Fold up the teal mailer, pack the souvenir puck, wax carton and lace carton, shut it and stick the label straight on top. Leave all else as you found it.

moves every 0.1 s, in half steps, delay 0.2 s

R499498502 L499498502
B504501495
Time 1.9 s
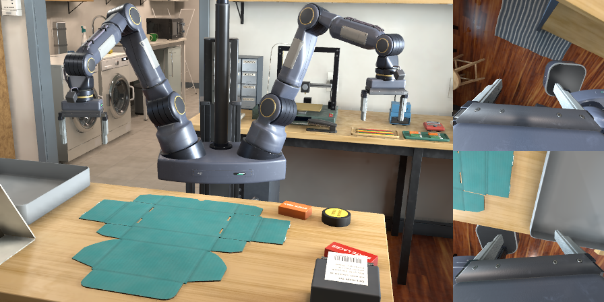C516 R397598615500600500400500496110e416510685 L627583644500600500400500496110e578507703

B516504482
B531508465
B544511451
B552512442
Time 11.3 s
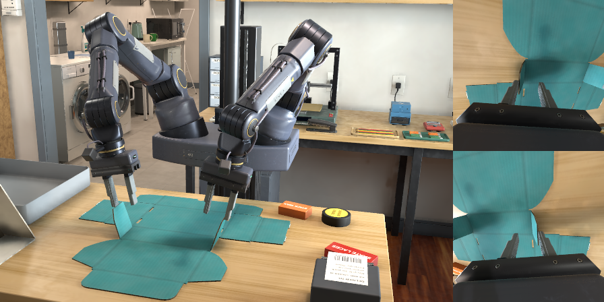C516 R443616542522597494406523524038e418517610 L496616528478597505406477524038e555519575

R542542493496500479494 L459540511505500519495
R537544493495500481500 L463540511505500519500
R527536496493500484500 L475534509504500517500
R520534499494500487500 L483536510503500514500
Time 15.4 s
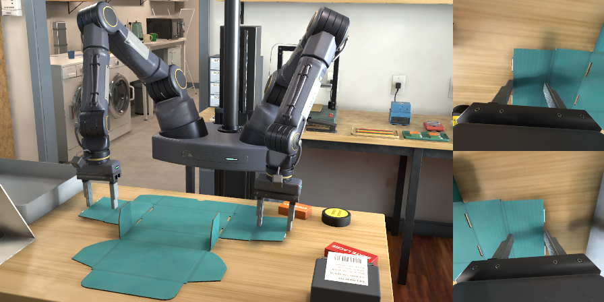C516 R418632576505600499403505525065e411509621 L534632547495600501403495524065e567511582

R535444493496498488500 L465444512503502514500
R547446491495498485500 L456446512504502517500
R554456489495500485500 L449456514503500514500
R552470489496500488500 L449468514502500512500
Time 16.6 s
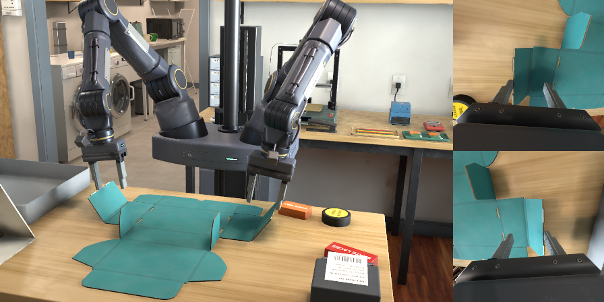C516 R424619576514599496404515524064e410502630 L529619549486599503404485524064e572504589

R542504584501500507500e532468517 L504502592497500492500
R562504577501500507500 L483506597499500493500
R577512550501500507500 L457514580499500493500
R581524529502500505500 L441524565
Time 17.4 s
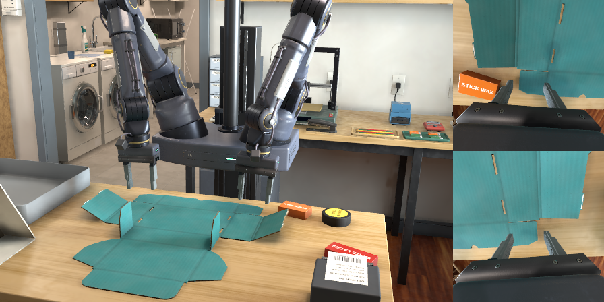C516 R443627597505600499403505525064e424496627 L522628577495600501403495525064e557498592

L499504502
hold
hold
R500510504 L502510505
R501520507 L501522507
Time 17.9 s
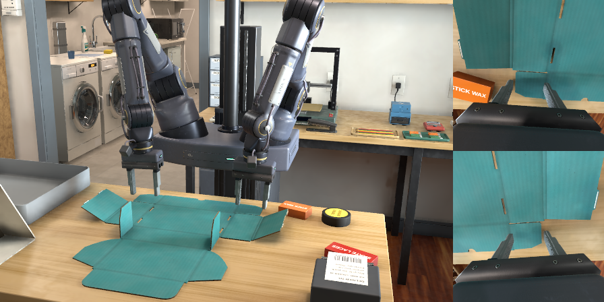C516 R445631597505600499403505525064e428499622 L521631577495600501403495525064e552500589

R502522505 L500522506
R506514502 L497514503
R509506499 L493506506
R513502499 L489502506
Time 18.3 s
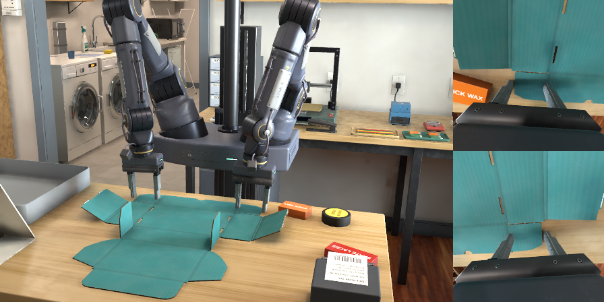C516 R445634598505600499403505525064e429501619 L521634578495600501403495525064e549502587

R512496498 L489496506502500501500
R509488499501500496500 L492488503
R511478500502500494500 L490476503503500503500
R512468498503498493497 L488468504506502507497
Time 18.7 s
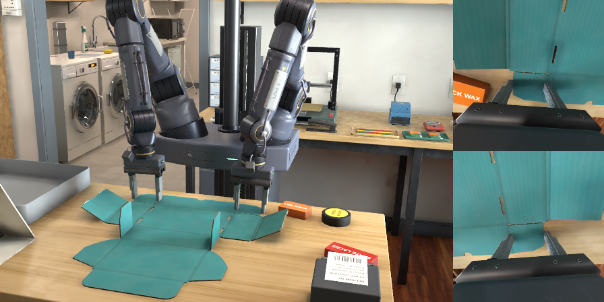C516 R446635597504600499403504525065e431501618 L520635579496600501403496524065e547502587

R517458496503498488500 L483458504509502510500
R524450495503498482500 L478450506512502513500
R533448494505498478491 L467448508514502519492
R542450491503498475485 L457450511515502521484
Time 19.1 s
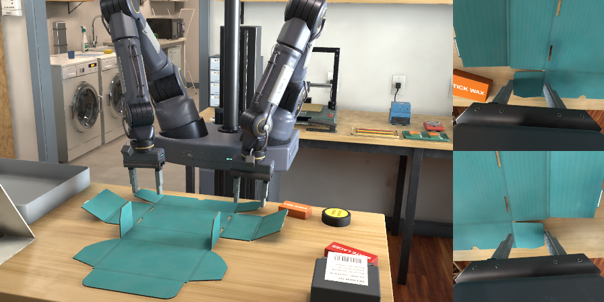C516 R446628597507600502403507525065e426498623 L520628579495600505403493524064e555500590

R555464488502498475500 L445464514511502522500
R562480484497498475488 L435480517508502523489
R564498485495498476500 L435498517507502525500
R562516486495498476490 L440516515507502525490e514538465
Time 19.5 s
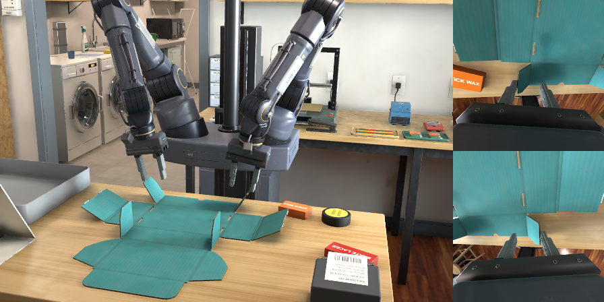C516 R453617596520598505405518525049e418496631 L513618580485598514405482524048e565498593

R552534489496500477500 L450532512508500523500
R541542490496500477495 L459542511507500520495
R535540493496500479500 L465540512505500519500
R527538496496500483500 L472538510504500517500
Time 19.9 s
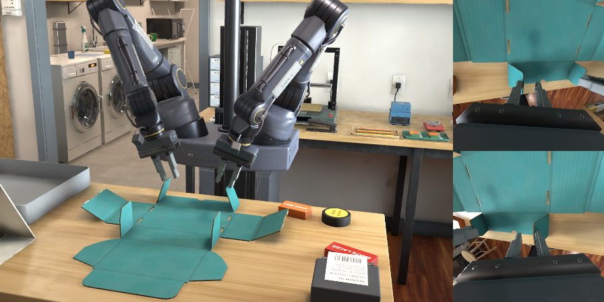C516 R465618593534594502408533523028e415501628 L501619583470594518409467523028e566504588

R520536499496500488500 L482534508503500514500
R513532499497500490500 L490532504503500510500
R506522500498500495500 L494524504500500504500
R504514501 L499516504499500502500
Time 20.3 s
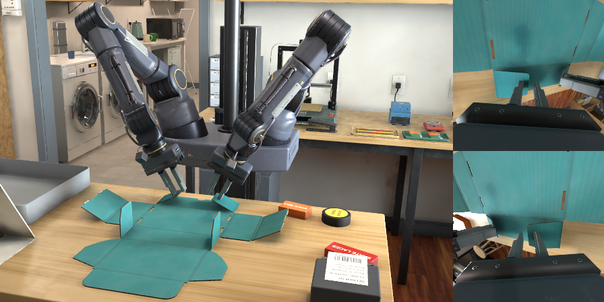C516 R471627591546589500413545522022e409511621 L495627585459589521413455522022e567514580

L499506502
R501504503
hold
hold
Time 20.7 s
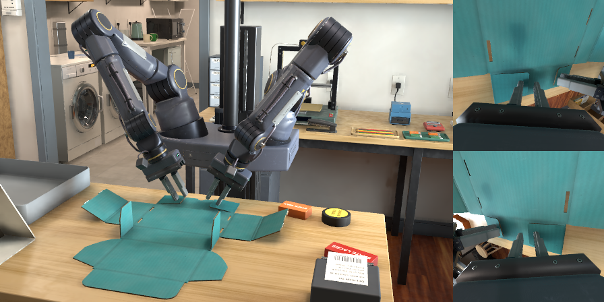C516 R472630591548588498414547522022e407515619 L494630585457588521414453522022e567517578

R497498507501500503496 L498492488490514498507
R495492513505498504491 L498480473479528494520
R492484520508498507500 L496470457469540492500
R489478522509498510488 L495466455463550489523
R488476523508496512500 L491474458466556488500
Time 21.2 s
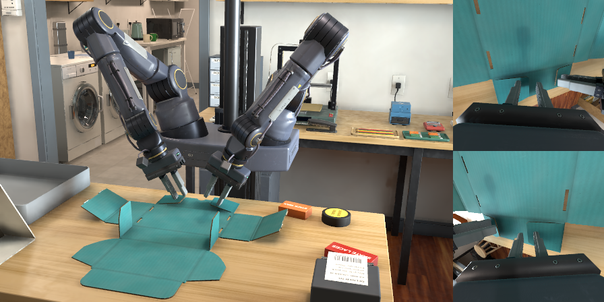C516 R471629592546589501413545522014e408514619 L494628581462591518417458537039e565515579

R488478525508496512500 L486486464472560489512
R488480525508498512500 L480498468478562489500
R489484528508500512500 L479506472484564487515e471528475
R491484529507498514500e522476511 L476512473484570485500
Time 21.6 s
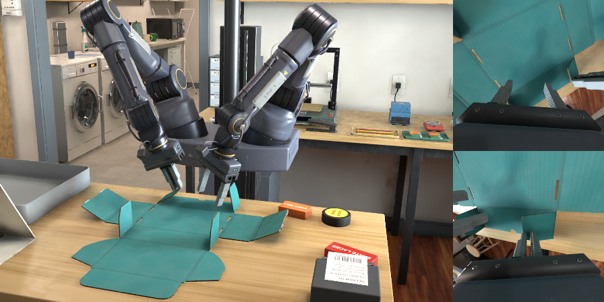C516 R468625597538592507409536523007e413506622 L492624572475596510439477575067e558509581

R491488529507498514492 L474514472484570485513
R488490530507498514500 L474514472484570487500
R486494529507500514500 L477512476486564488507
R484496528506500513500 L482512480487554488500
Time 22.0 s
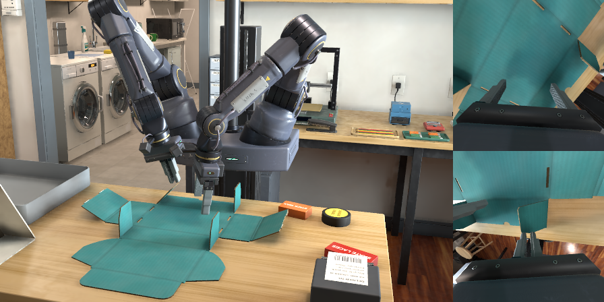C516 R466622602530595512407527524007e418501625 L487626567488599508476489597094e551516576

R481502525506500513500 L484512485490540492503
R479506520504498512500 L489520489493528495500
R478510513503498510500 L492526493495520496500
R482510508501500507500 L497524497
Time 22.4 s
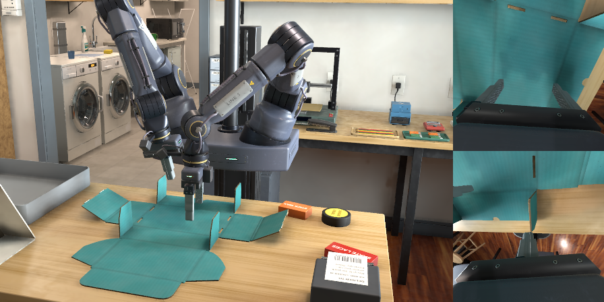C516 R462622608520597516404516525000e422497626 L482629562499600502518499598104e543520574

R486508503501500507500 L500516500
R491502494500500504500 L502510501
R495496485 L502510501
R495484481498500499500 L501510503
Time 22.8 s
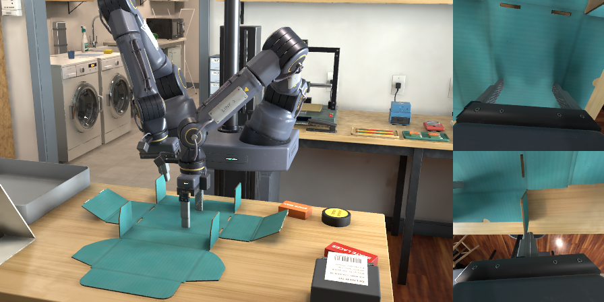C516 R458624609515597518403510524000e424497625 L482634561500600500524500597104e539523573

R494474478496500500500 L501512503
R492466467493502501500 L501514503
R490464455493502501500 L501516503
R486470443490500503500
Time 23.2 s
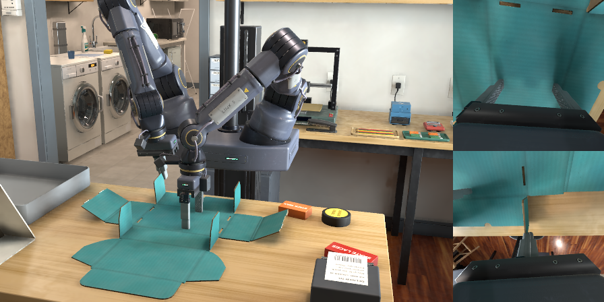C516 R457620605515598516404510524000e424496627 L482634561500600500524500597104e539524572

R484478433490500503500 L502516505500502500500
R484492429490502503500
R485504431490502503500
R485516442490500503500
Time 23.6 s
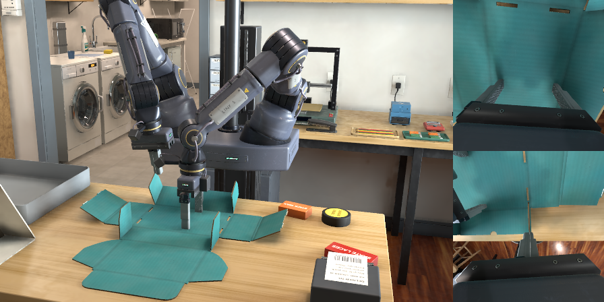C516 R455613594513598512403510524000e423494630 L481634561500600500524500597103e539524572

R488524456493500501500
R490526470
R494524483
R497520497
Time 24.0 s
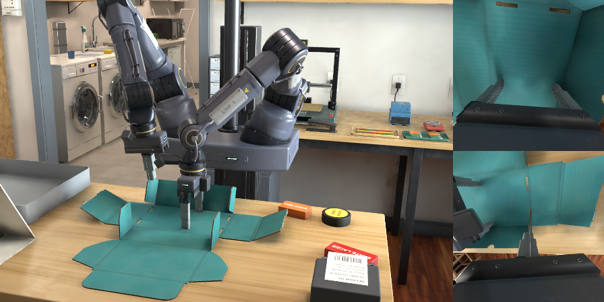C516 R452614582512599506403511524000e423497626 L481634561500600500524500597103e539524572

hold
R501516509
hold
R500514504502500501513
R494500487501500503500
R489484463500500506526
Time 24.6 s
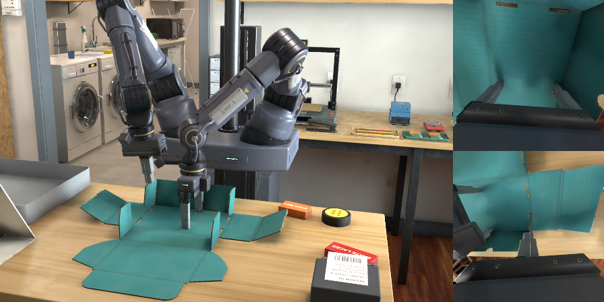C516 R451615579512599505404511524000e423499624 L481634561500600500524500597103e539524572

R483474430499498508500
R480478412500498506527
R477488402501500507500
R478494400501500507508
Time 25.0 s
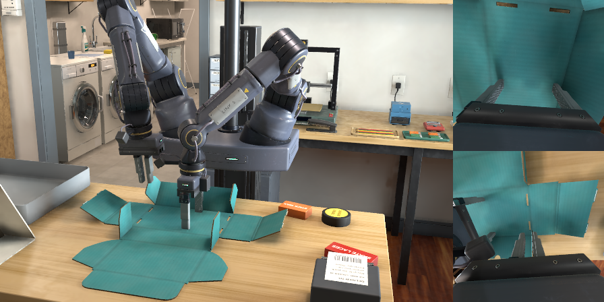C516 R449612571509599506403507524020e425500622 L481634561500600500524500597103e539524572

R476498400502500505500
R476504404502500505497
R481526423
R488548450499500504500
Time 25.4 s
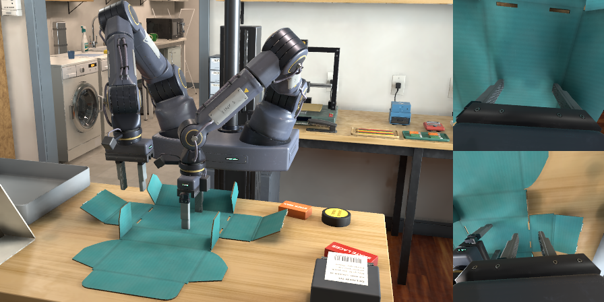C516 R444610550505600508403503524041e428510611 L481634561500600500524500597103e539524572

R492550477
R499536493499500502497
R500520500
R500506500498500499497
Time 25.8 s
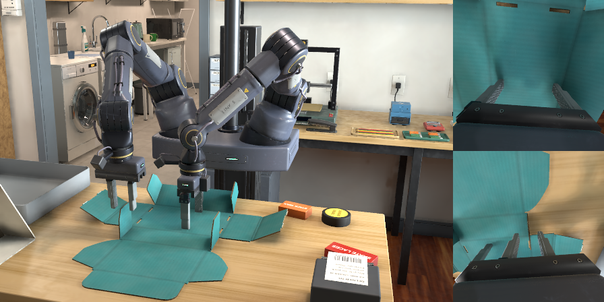C516 R441618539502600509403500524038e430522602 L481634561500600500524500597103e539524572

hold
R501498503500500500497
hold
R502500501500500500497
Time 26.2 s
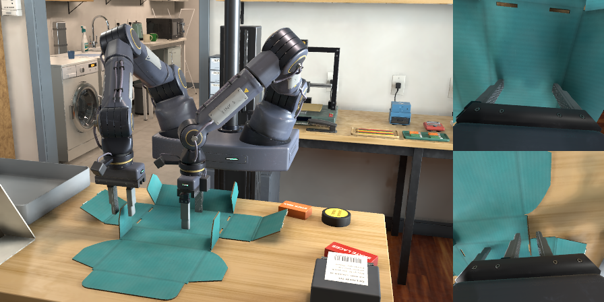C516 R441621538502600508403500524032e430523601 L481634561500600500524500597103e539524572

hold
R499498502500500500497
R499498502
R499498502500500500497
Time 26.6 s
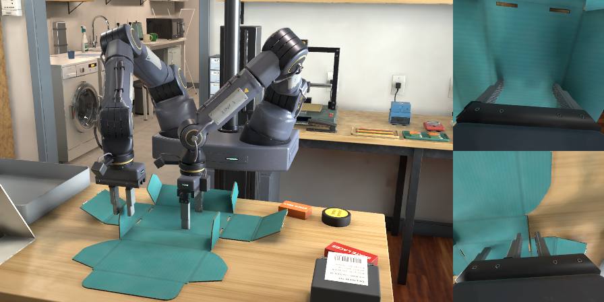C516 R441621538502600509403500524026e431524601 L481634561500600500524500597103e539524572

hold
R500500500500500500497
hold
R501500503500500500497
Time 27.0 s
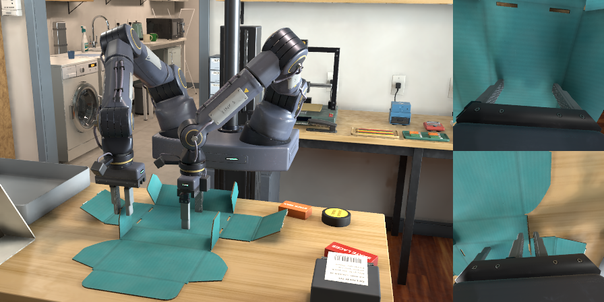C516 R441621538502600509403500524020e431524601 L481634561500600500524500597103e539524572

hold
R501498503500500500497
R500498500
R500498500500500500497
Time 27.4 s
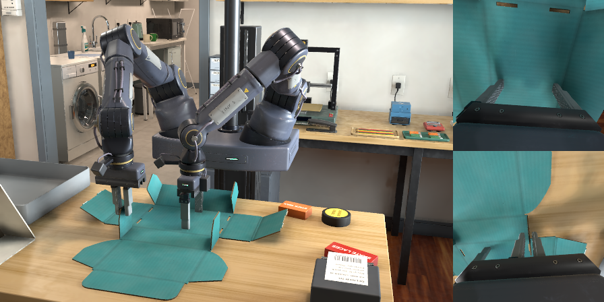C516 R441621538502600509403500524014e431524601 L481634561500600500524500597103e539524572

hold
R501500503500500500497
hold
hold
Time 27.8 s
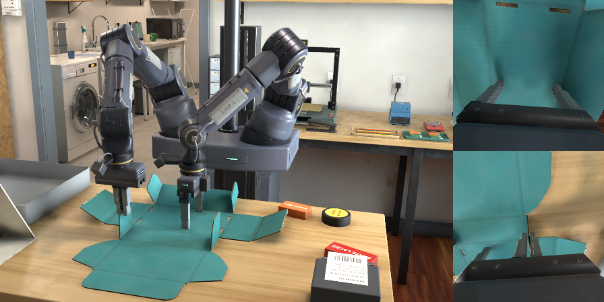C516 R441621538502600509403500524006e431524601 L481634561500600500524500597103e539524572

R500498504497500501500
R503494510
R503490519496500500500
R506484528496500500500
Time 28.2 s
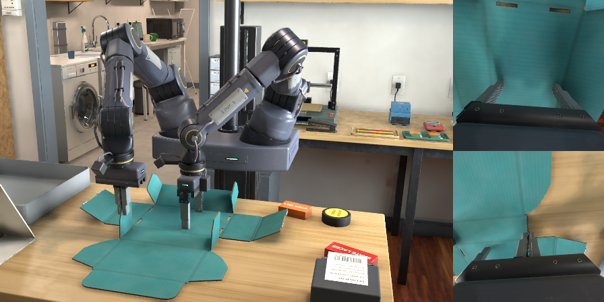C516 R441621539502600508403500524002e431523601 L481634561500600500524500597103e539524572

R511480541495500502500e491460529 L503516503
R515480549493498501508
R517486559493498501500
R520494562493498501500
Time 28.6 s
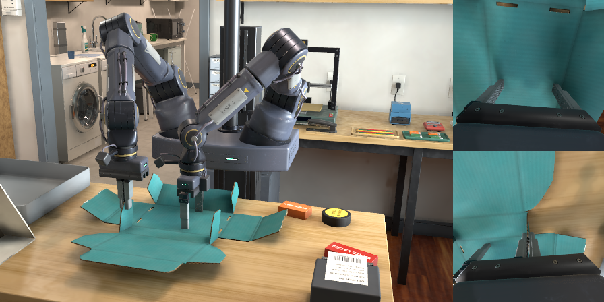C516 R441619543500600502403500525003e430516605 L481634561500600500525500597103e539524572

R521504567493496501500
R519516564495496502500
R517526561496496500500
R517530550497496501500
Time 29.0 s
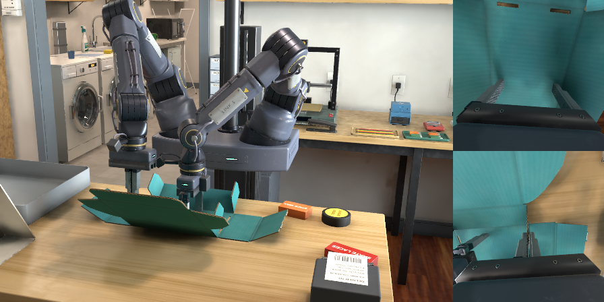C516 R444617554498600491403500526003e430506613 L481634561500600500526500597103e539524572

R512530539496496500500
R510526528497498501500
R507520520500498500500
R506514513
